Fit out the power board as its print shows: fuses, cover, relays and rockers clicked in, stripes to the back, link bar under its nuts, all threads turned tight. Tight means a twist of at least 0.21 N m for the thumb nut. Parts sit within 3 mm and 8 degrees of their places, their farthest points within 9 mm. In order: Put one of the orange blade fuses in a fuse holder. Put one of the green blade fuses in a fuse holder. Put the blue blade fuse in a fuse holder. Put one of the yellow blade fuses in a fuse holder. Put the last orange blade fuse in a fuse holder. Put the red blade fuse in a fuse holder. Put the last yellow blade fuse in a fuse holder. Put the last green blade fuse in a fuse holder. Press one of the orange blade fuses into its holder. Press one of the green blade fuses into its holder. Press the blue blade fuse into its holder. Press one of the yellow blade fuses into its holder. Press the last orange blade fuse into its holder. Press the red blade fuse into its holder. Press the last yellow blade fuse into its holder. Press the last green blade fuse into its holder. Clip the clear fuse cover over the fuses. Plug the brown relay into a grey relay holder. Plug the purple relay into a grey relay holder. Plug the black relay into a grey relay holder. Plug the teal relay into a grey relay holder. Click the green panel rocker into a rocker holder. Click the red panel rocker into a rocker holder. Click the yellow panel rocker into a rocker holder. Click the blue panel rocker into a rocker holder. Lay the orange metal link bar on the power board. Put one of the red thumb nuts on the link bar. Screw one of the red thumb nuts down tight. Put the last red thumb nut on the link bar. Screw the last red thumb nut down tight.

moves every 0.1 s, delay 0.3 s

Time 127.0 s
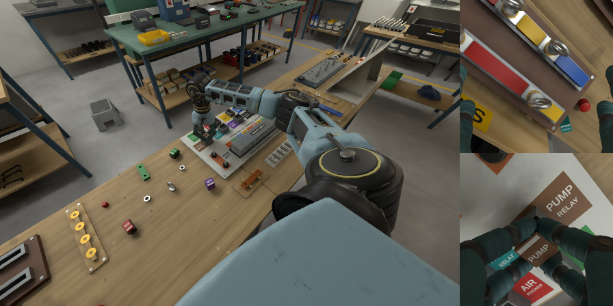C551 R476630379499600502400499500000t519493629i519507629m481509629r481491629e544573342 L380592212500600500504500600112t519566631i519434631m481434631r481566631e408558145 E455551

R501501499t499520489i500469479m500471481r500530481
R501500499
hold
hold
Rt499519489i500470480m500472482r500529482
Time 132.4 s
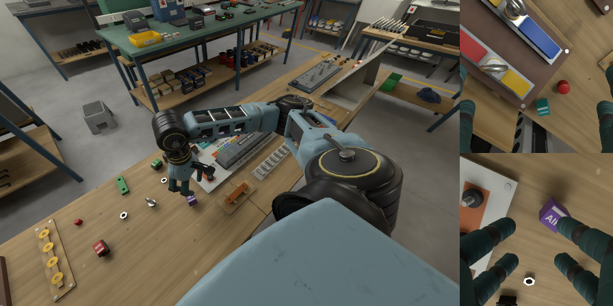C551 R471620314500600501468501405033t518475631i519525631m481525631r481475631e541575341 L381592211500600500504500600112t519566631i519434631m481434631r481566631e408558144 E455551

hold
hold
hold
R500504500t500505500i500494500m500496500r500505500
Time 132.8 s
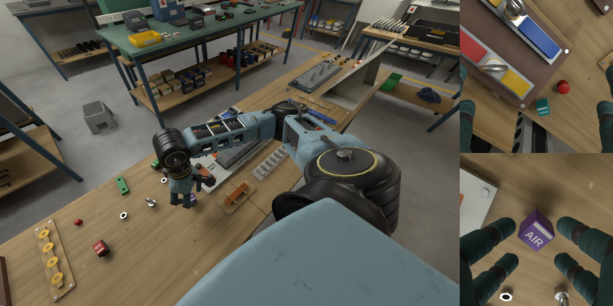C551 R470627310500600500474500403033t518475631i519525631m481525631r481475631e541578339 L381592211500600500504500600112t519566631i519434631m481434631r481566631e408558143 E455551

R501510500
R501513500t500505500i500494500m500496500
R501513500500499500500t500505500i500494500m500496500r500505500
R501509500t500505500i500494500m500496500
Rt500505500i500494500m500496500r500505500
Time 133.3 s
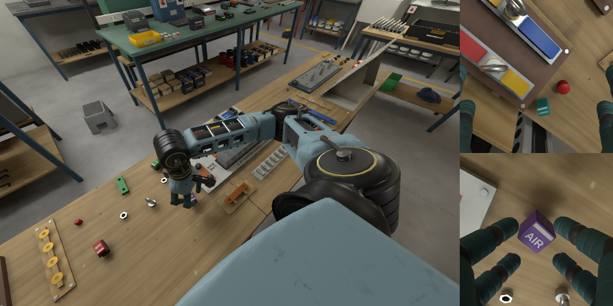C551 R470629310500600500474500403024t518479631i519520631m481522631r481479631e541579339 L381592211500600500504500600112t519566631i519434631m481434631r481566631e409558143 E455551

Rt500505500i500494500m500496500r500505500
Rt500505500i500495500m500496500
Rt500505500m500496500r500505500
R501499500m500496500r500505500
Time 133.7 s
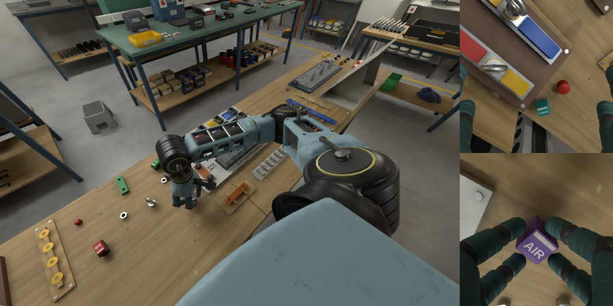C551 R470632310500600500475500403012t518485631i519514631m481517631r481484631e541580339 L381592211500600500504500600112t519566631i519434631m481434631r481566631e408558143 E455551

R501497500m500496500
R501492500i500498499m500500501r500501500
R501476500t500511495i500482491m500484493r500516492
R501461502t500519489i500470482m500472483r500528483
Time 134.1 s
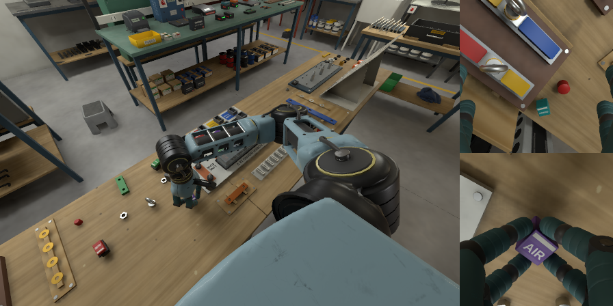C551 R470632310500600500475500403004t518490631i519511632m481514631r481488631e541580339 L381592211500600500504500600112t519566631i519434631m481434631r481566631e408558143 E455551

R503452509t500517490i500473483m500473484r500526484e499479508
R507454519500499500500t500513493i500478487m500479488r500521488
R513467536500497500500t500512494i500479488m500480489r500520489
R518483552500496500500
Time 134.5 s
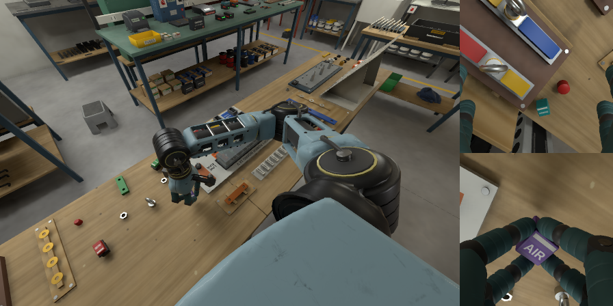C551 R470622311500600500475500403000t519493630i519507630m481510630r481491630e540575340 L381592211500600500504500600112t519566631i519434631m481434631r481566631e408558143 E455551

R522494565500495500500t499513494i500478488m500479489r500521489
R524499571500494500500
R524500573501494500500
R525500574501494500500
